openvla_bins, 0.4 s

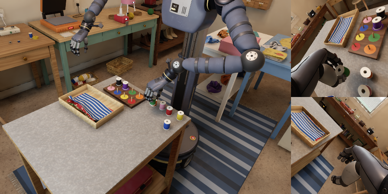R -403 -282 1304, -11 85 52, -45 42 -78, 52, tips 15 13 124, 21 80 125, 3 80 126, -13 80 122, -27 83 109. L 39 3 1093, -7 80 59, 98 -5 19, 26, tips 15 -24 124, 21 -66 126, 3 -65 126, -13 -59 122, -28 -61 110. Base. Camera 1525, 7 -80 -59

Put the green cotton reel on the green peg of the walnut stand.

128 128 128 128 128 128 138 128 128 128 128 128 128 128 128 128 128 128 128 128 128 128 108 100 141 128 126 127 30 128 128 128 128 128 128 128 128 128 128 128 128 128 128 128 128 128 128
